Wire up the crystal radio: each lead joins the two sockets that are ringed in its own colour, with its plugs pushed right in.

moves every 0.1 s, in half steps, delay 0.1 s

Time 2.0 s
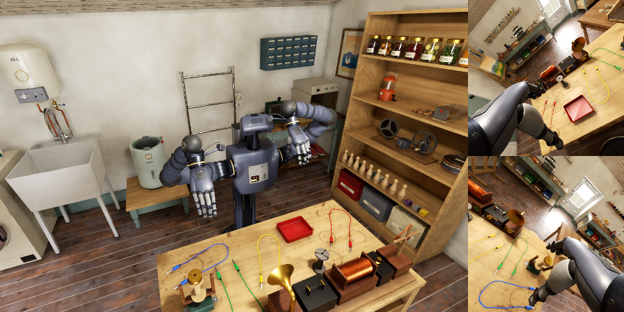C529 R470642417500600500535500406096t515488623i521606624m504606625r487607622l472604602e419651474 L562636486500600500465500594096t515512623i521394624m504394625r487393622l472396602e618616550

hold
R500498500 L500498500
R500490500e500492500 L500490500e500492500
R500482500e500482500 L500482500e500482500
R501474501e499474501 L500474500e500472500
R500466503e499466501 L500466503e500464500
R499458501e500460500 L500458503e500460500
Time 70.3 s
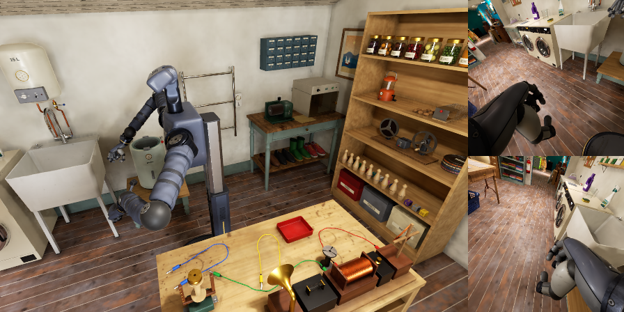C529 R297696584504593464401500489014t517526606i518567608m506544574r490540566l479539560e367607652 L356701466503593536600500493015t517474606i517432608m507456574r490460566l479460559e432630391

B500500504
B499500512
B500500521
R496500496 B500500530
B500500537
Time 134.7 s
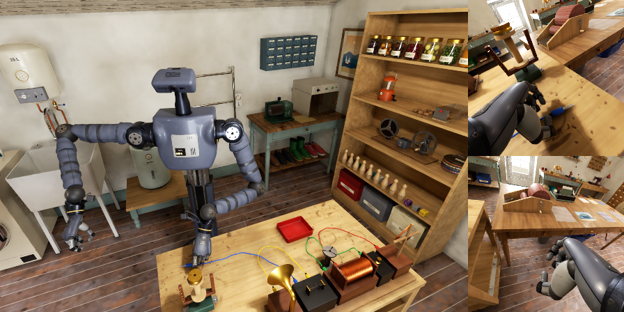C529 R337696418535593491476500403014t517526606i518567608m506544574r490540566l479539560e297607506 L445726419464593496488500599014t517473606i517433608m507456574r490459566l479460559e520690499

hold
hold
hold
L503502500
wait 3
L494506500
L487514501500498500500
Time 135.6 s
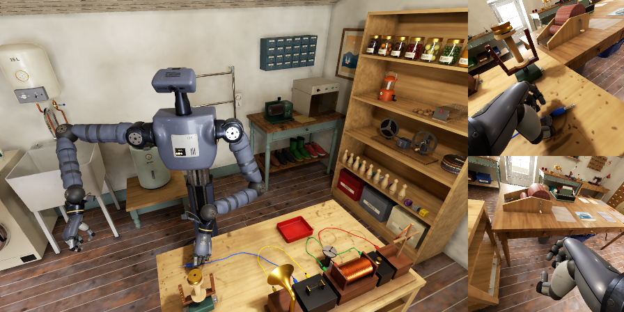C529 R337696418535593491476500403014t517526606i518567608m506544574r490540566l479539560e297607506 L446726419464593496488499599014t517473606i517433608m507456574r490459566l479460559e521690499

L480526500499498499500
L477534500499498499500
L483532500
L489528500t500496500i500504500
L497520500t500495500i500505500
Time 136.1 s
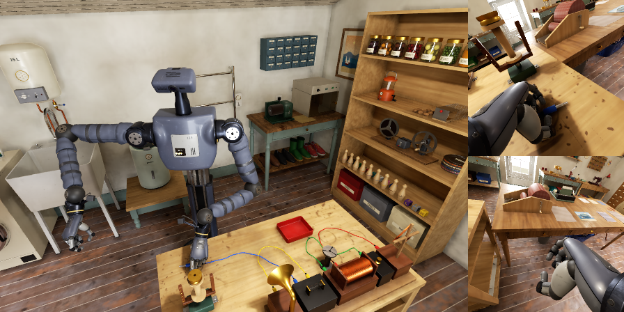C529 R337696418535593491476500403014t517526606i518567608m506544574r490540566l479539560e297607506 L441733419465593495486500599014t517473606i517433608m507456574r490459566l479460559e515692500

L500512500i500505500
Li501505500
R500500500 Li501505500
Lt500498500i501505500
Lt499497501i500504501
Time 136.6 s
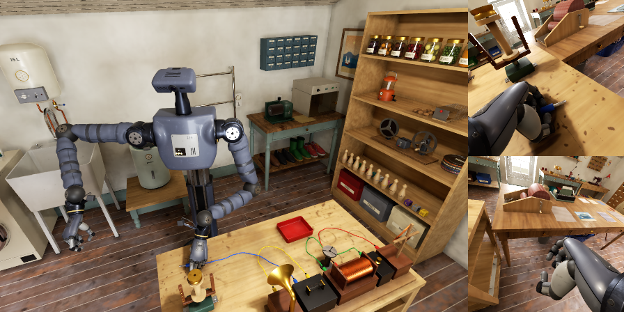C529 R337696418535593491476500403014t517526606i518567608m506544574r490540566l479539560e297607506 L440735418465593495486500599006t518469606i518440607m507456574r490459566l479460559e515692500

Lt500499501i500500501
Lt500496498i500504497m500500499r500500499l500500499
L501508501t501490495i502510494m500500497r500500497l500500497
Lt501486493i503514492
Li503513493m500500497r500500497
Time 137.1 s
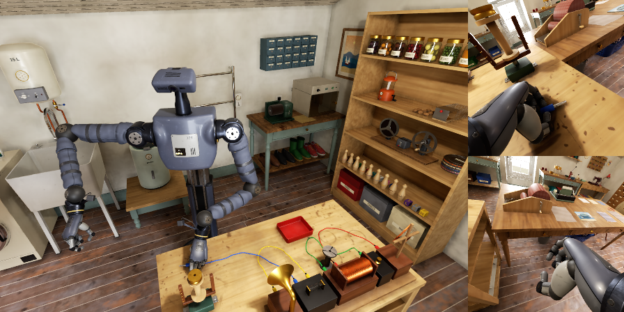C529 R337696418535593491476500403014t517526606i518567608m506544574r490540566l479539560e297607506 L440735418465593495486500599002t518466605i519443607m507456573r490459564l478460558e514692500

Lt501486494i503514493m500500497r500500497l501499498
L501504501m500500497l501499498
L501500501m500500497r500500497l501499498
L501492501501498499500t501486493m500500497l500500498
L501476501503494500500m500500497r500499497l500500498e500498494
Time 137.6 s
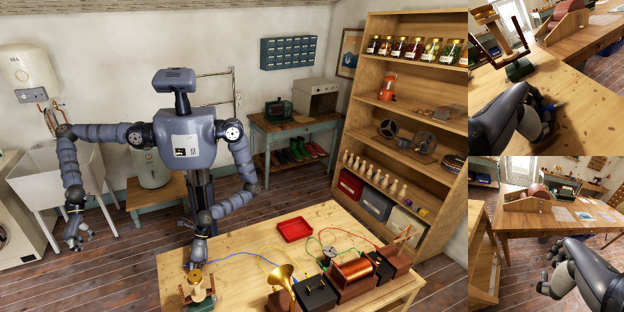C529 R337696418535593491476500403014t517526606i518567608m506544574r490540566l479539560e297607506 L440735418465593495486500599001t518466606i519443607m507456568r490459560l479459554e514692500

L500458500501490501500t501490495i502510494m500500497l500500498
L508446500504484501500t500495497i501506497m500500497r500499498l500499498
L521440502507478502500r500499498
L544448508508470500500t500494497i501507496m500499498
L568462510510464502500t501492496i502509495r500499499
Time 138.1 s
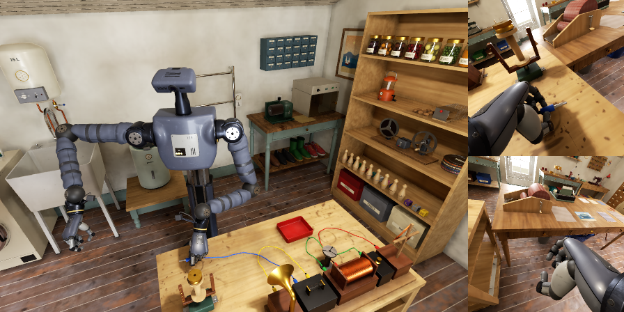C529 R337696418535593491476500403014t517526606i518567608m506544574r490540566l479539560e297607506 L443724419465593494474496597002t518466606i518443608m507456564r490458557l478459551e513692500

L593480513511462503500t501491495i502511494e529496527
L613492516511462503500t501489494i502512493e546490536
L621498516511460506500t502487493i503513492e547488543
L621500516510460507500t502486492i503514491e544486546
L623500518510460507500t502488494i503512493r499499500e543484545
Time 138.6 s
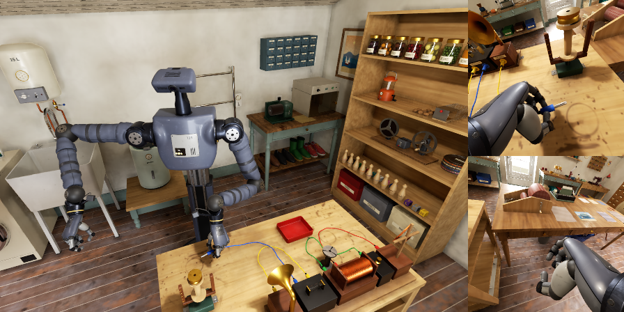C529 R337696418535593491476500403014t517526606i518567608m506544574r490540566l479539560e297607506 L469718422464593490442486580002t518466606i518443608m507455562r490458556l478458551e521691509

L623498518508460506500t501489495i502511494e542480543
L623498518507460507500t501491496i502509495e537480542
L623500518508460509500t501492496i502508496e533480540
L623500518508458509500t500495497i501507497e529480536
L623500518506458509500e525480534
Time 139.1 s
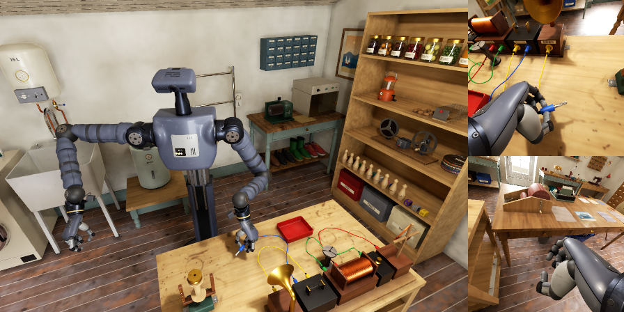C529 R337696418535593491476500403014t517526606i518567608m506544574r490540566l479539560e297607506 L502718427461591484418475552002t518466606i519443608m507455562r489457556l478458551e532686521

L620500518504460510500i501507496e521482533
L621500519504460510500e517484526
L621500519504460510500e514486520
L621502519503460511500e511490514
L623500518500460511500e510492507
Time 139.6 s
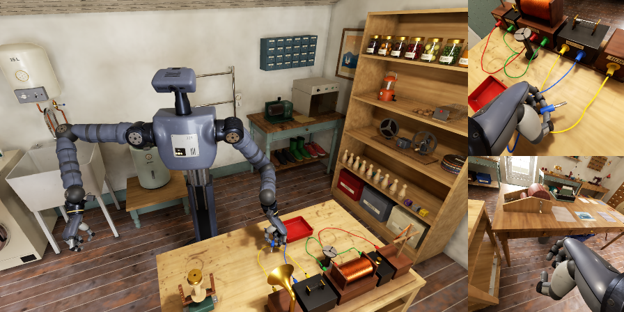C529 R337696418535593491476500403014t517526606i518567608m506544574r490540566l479539560e297607506 L533718431461588473408465520002t518466606i519443608m507455562r489457556l478458551e537681529

L621500519500460511500e510492502
L618500519498460510500t501493496i502508495e511492495
L616500516498460510500t500494497i501507496e514494486
L613500510498466507500t500493496i501508495
L610498502498474507500t501494497i501507496
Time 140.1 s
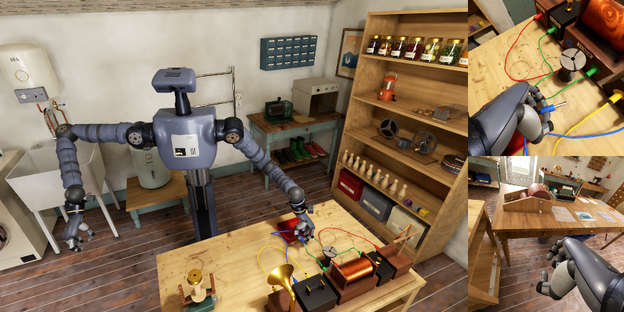C529 R337696418535593491476500403014t517526606i518567608m506544574r490540566l479539560e297607506 L569718436464583457413453482002t518466606i519443608m507455562r489457556l478458551e541679529

L608498491499482504500t501492496i502509496
L602498482499488501500t501490495i502511495
L590504475t501488494i502512493
L574510467t501487493i502514492
L547518463t502485492i503515491
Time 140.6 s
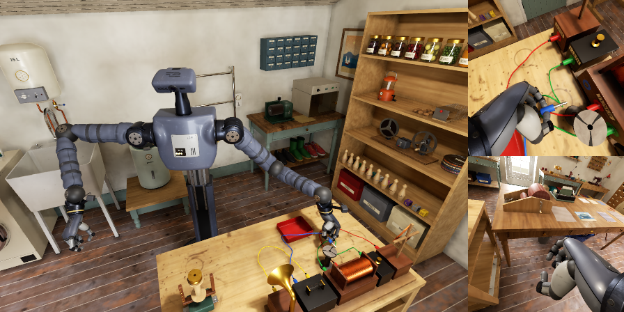C529 R337696418535593491476500403014t517526606i518567608m506544574r490540566l479539560e297607506 L596717434468581451419449470002t518466606i519443608m507455562r489457556l478458551e549674517

L522522459t502484492
L503524463i502515491
L495520469
L495514480t501486493i502514492
L497508489t501490495i502510495r500500499
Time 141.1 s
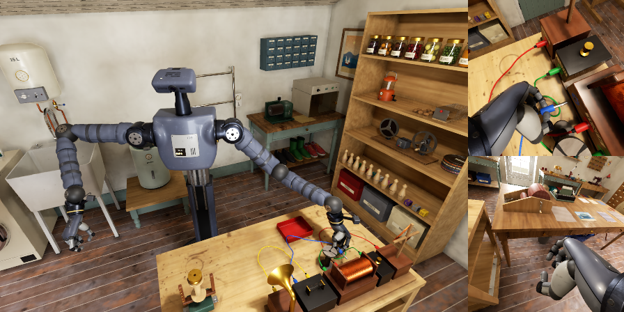C529 R337696418535593491476500403014t517526606i518567608m506544574r490540566l479539560e297607506 L604723423468581451419450470002t517466606i519444608m507455562r489457556l478458551e550671504

L500504494t501492496i501508496
L500500494
hold
hold
L500500500
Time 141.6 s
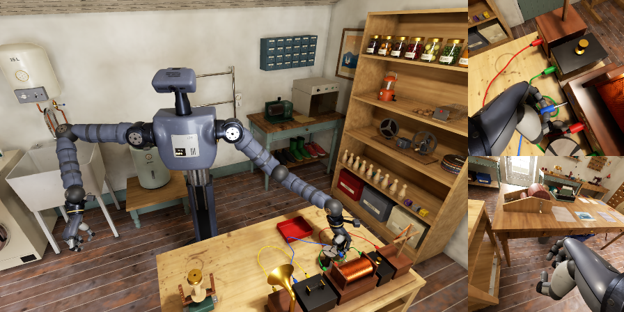C529 R337696418535593491476500403014t517526606i518567608m506544574r490540566l479539560e297607506 L604724421468581451419450470002t517466606i518443608m507455562r490457556l478458551e550671502

hold
hold
hold
hold
hold
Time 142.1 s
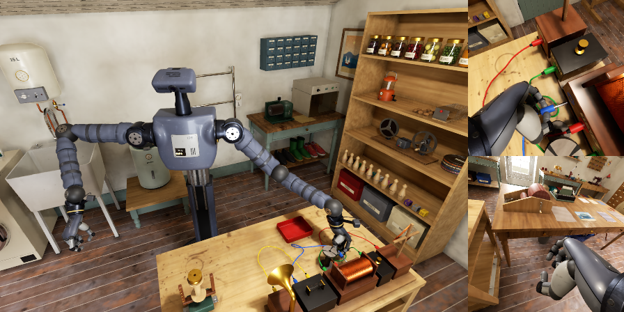C529 R337696418535593491476500403014t517526606i518567608m506544574r490540566l479539560e297607506 L604724421468581451419450470002t517466606i518443608m507455562r490457556l478458551e550671502

hold
hold
L503500500501496501500
L504500499504494501500
L504500493503494500500
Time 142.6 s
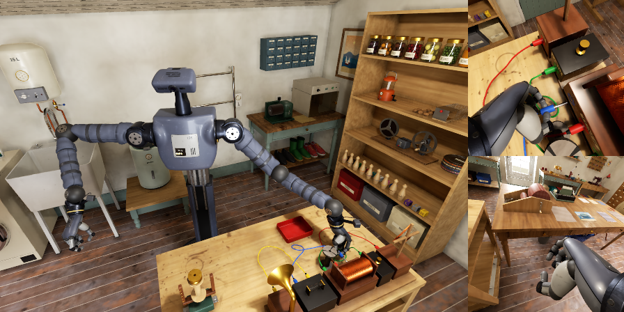C529 R337696418535593491476500403014t517526606i518567608m506544574r490540566l479539560e297607506 L604724421469581451420450468002t517466606i518443608m507455562r490457556l478458551e550671502

L506500489503494500500
L504500487
L506498486
L506500489
L503500492
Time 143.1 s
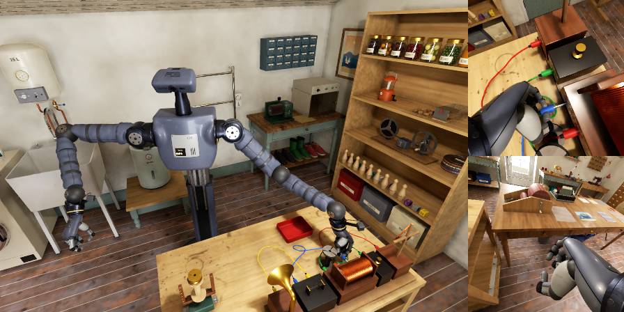C529 R337696418535593491476500403014t517526606i518567608m506544574r490540566l479539560e297607506 L606724417470582451421450464002t517466606i518443608m507455562r490457556l478458551e550670497

hold
hold
hold
L503498492t501488494i502512493m500500501r500500501
L505498485t502485492i503514491
L507498482i501515491
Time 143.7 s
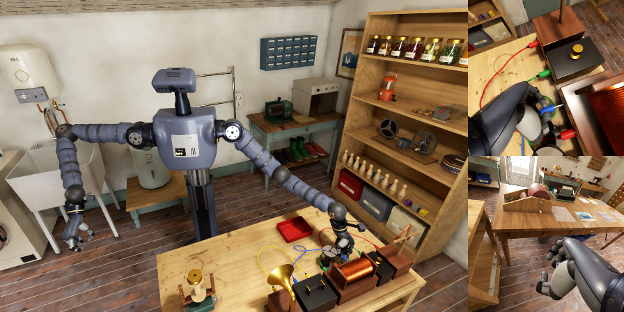C529 R337696418535593491476500403014t517526606i518567608m506544574r490540566l479539560e297607506 L606724416470582451421450464002t518466606i521443609m507455563r490457556l478458551e550669495

L506496477t502483490i499517488
L505496476t505480488i503520486r500500499
L508498473t506478486i505522484
L510500473t506475484i506524482m500500499
L510498470t507473481i506526479
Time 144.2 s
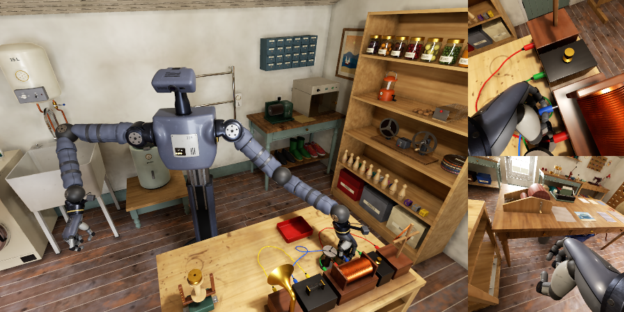C529 R337696418535593491476500403014t517526606i518567608m506544574r490540566l479539560e297607506 L607724413470582452421450464001t514465606i518443608m507455563r490457556l478458551e550667489

L512498466t508472480i506526478
L513498462
L515498463t510473481
hold
L513498471
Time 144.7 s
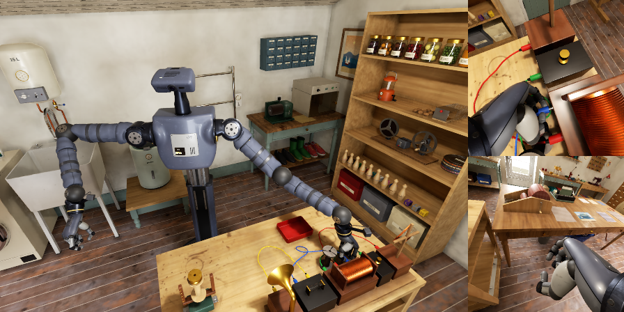C529 R337696419535593491476499403014t517526606i518567608m506544574r490540566l479539560e297607506 L608724411470583452422450463000t509463604i519443608m507455562r490457556l478458551e550664485

L513500471t513475483
L512500475t511481489i504520485m500501503r500501502l500501501
L509500480t508495498i501505495m500502507r500502507l501501503
L507500485t506506502i499494499m499500508r500502506l501503506
L504500490t507508502i499492499m499499507l501502507
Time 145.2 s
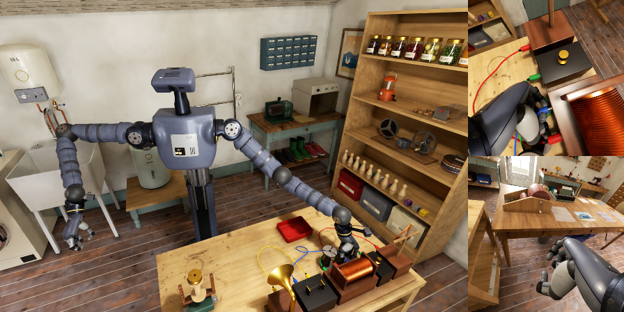C529 R337696419535593491476499403014t517526606i518567608m506544574r490540566l479539560e297607506 L608724411471583452421451463000t510463604i519442608m507456566r490459558l478459552e550665485

Lt507509502i499492500m500500502r500500502
R500500500 L500498506t504504501i500496501m500500502r500500502
L500496508t501501500m500500503r500500502
R500500500 Li500501500m500500503r500500502
Lt499499500r500500502
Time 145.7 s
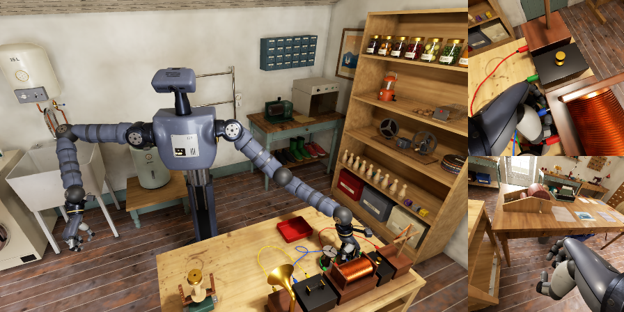C529 R337696418535593491476500403014t517526606i518567608m506544574r490540566l479539560e297607506 L609724410470582451421450464012t518472606i518434608m506456573r490460564l479461559e551665486

R501500499
hold
hold
L497498500
R497500503 L497500497
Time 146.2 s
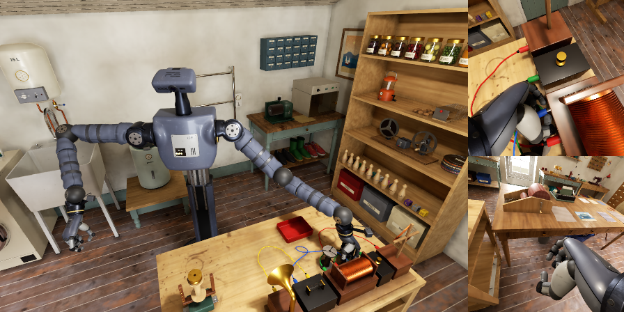C529 R338696418535593491476500403014t517526606i518567608m506544574r490540566l479539560e297607506 L609724410470582451421450464011t517471606i518434608m506456574r490460566l479461559e551665486

R499500501
hold
L499500501
L496500513t500496498i500504498m500500499r500500499
L491500525t500498500i500503500m500500501r500500501e505510537
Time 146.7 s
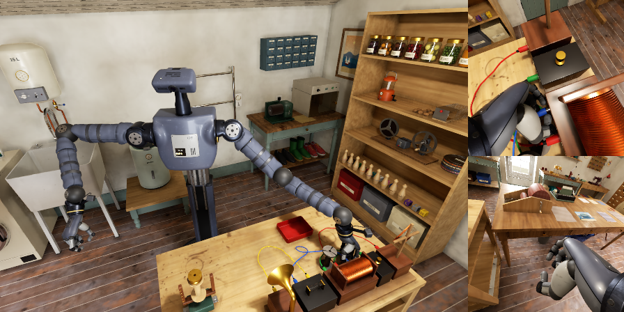C529 R337696418535593491476500403014t517526606i518567608m506544574r490540566l479539560e297607506 L609724410470582451421450464011t517471606i518434608m506456574r490460566l479461559e550665486

L488500531t500493497i501507497m500500499r500500499l500499499
L490498530t500499501i500502501m500500501r500500501l500500501
L494500520t500498501i500503501l500500501
L497500508t500504501i500503502
Li501504501
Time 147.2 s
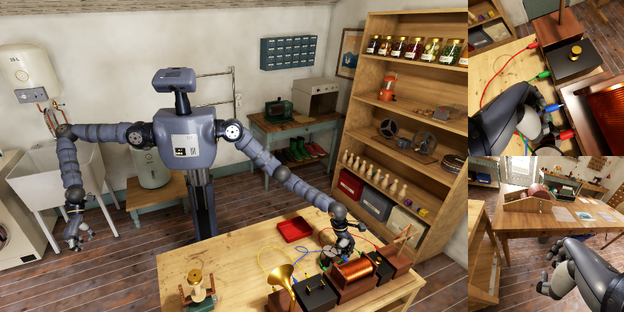C529 R337696418535593491476500403014t517526606i518567608m506544574r490540566l479539560e297607506 L606724416471582451421450464004t518467606i518440608m506457574r490460566l479461560e551668495

Li501505500
L500500500t501495498i501505497m500500499r500500499l500500499
Lt502482492i503514490m500500497r500500497l501500498
L500498494t503474486i505521484l501500497
L503498489t503475485m500500497r500500497
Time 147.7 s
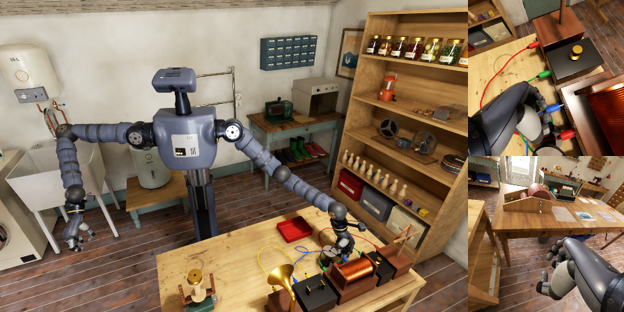C529 R337696418535593491476500403014t517526606i518567608m506544574r490540566l479539560e297607506 L606724417470582451421450464002t518467606i519443608m506456573r490460565l479461558e551668496

L505498485t504475484i506523482m500500497r500500497l501500497
L507500479t504474483i506524481m500500497r500500497
L508500473t504473482i506525480m500500497r500500497l500500498
L509500472t505474482i506526479m500500497r500500497l500500498
hold
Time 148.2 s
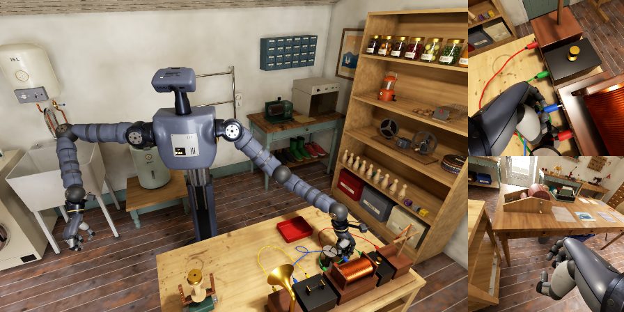C529 R337696419535593491476499403014t517526606i518567608m506544574r490540566l479539560e297607506 L607724415470582452421450464000t514464605i518442609m507456568r490460560l479461555e551667493

L509498478t508474482i507527477m500500497r500499498l500499498
hold
Lt509473481m500500498r500499499
L503500494t508480488i505521484m500500501r500500501l500500501
L500502506t506494497i502506494m500500506r500502503l500500503
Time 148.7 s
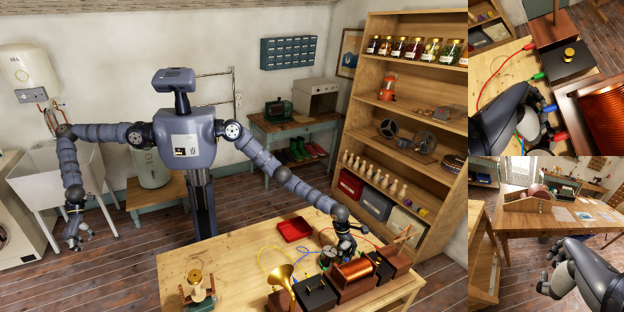C529 R337696419535593491476499403014t517526606i518567608m506544574r490540566l479539560e297607506 L607724413470582452421450464000t513464605i518442609m507456564r490459558l479460552e551667491

L497502511t504505500i499494498m500500509r500501506l500501503
R501500499 L497502514t504507501i499492499m500500507l500501506
L498500513t502508502i498491500m500500504
R500498500 Lt501504501i499496501r500500502l500499503
Lt500501500r500500502l501500501
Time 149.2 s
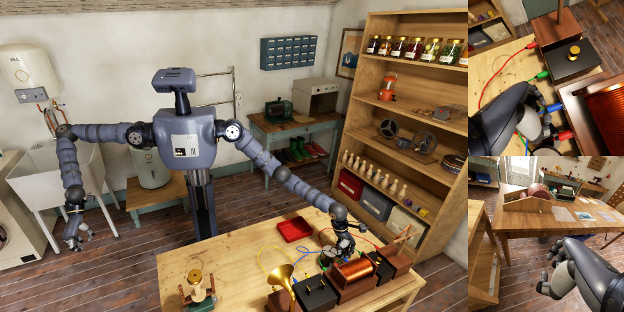C529 R337696418535593491476500403014t517526606i518567608m506544574r490540566l479539560e297607506 L607724416470582451421450464012t518472607i517434607m507457574r490460564l478461559e551668494

Li500501500
hold
hold
L499500501t499498499i500502499
R499500501 L496500501t500492497i501507497m500500498r500499498l500499498
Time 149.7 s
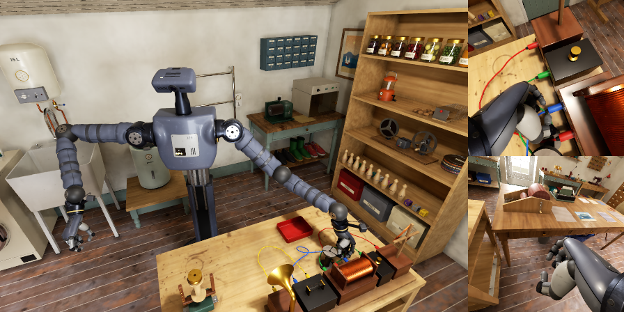C529 R337696418535593491476500403014t517526606i518567608m506544574r490540566l479539560e297607506 L607724416470582451421450464011t518472607i517434608m507457574r490460566l479461560e551668495

L494502503t500496499i501503499m499500500r500499500l500500499
Lt501489496i502510496m500500498r500499498l500500498
Lt500500501i500502500m500500501r500500501l500500501
L499500501t501494497i501508497m500500498r500500498l500500499
Lt500507503i500501504m500500502r500500502l500500501
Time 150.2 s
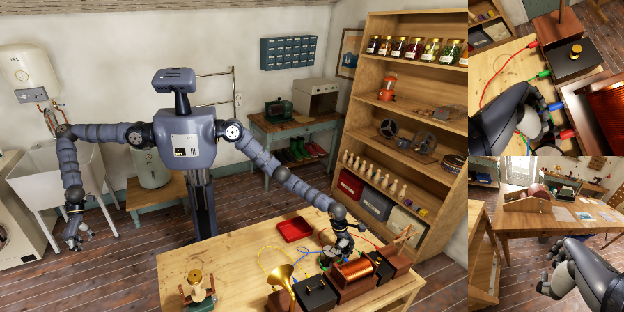C529 R337696418535593491476500403014t517526606i518567608m506544574r490540566l479539560e297607506 L606724416470582451421450464000t518463604i519443604m506457573r491459564l479461558e551669496

Li500501503l500500501
Lt500499501i500500501m500500502r499500501
Lt500494498i500501498m500500499r499500499l500500499
Li500502498m500500498r500500498
Lt499498501i500503502m500500501r500500501l500500501
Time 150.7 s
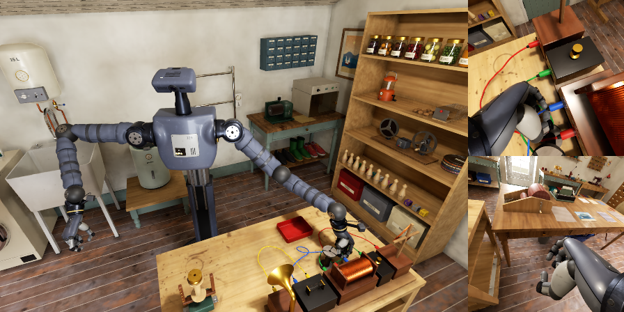C529 R337696418535593491476500403014t517526606i518567608m506544574r490540566l479539560e297607506 L606725417470582451421450464000t518463605i519445606m506457573r490460565l478461559e551669496

Lt500501501i500500501m500500501
Lt501488494i502510494m500500499r500500499l501500499
Lt503479487i504518487m500500497r500500497
Lt502481488i503517488m500500497l501500497
Lt503481488m500500497r500500497l501500497
Lt503480487i504519487m500500497r500500497
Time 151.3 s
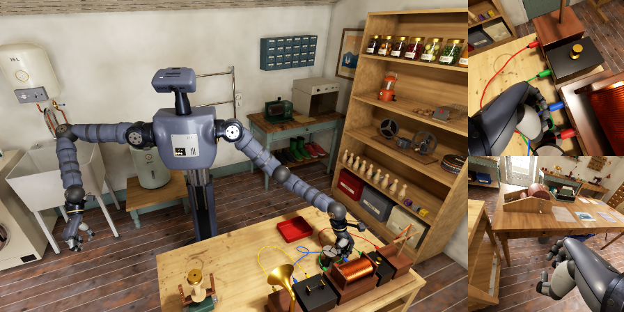C529 R337696418535593491476500403014t517526606i518567608m506544574r490540566l479539560e297607506 L606724417470582451421450464000t517462606i519446607m507457571r490460563l479461557e551669496

Lt503479486i504519486m500500497l500500498
L501502499m500500497r500499497l500499498
L502500493t504478484i505520484m500500497
L502500487
L505500482t504477483i505521484m500499498r500499498l500499499
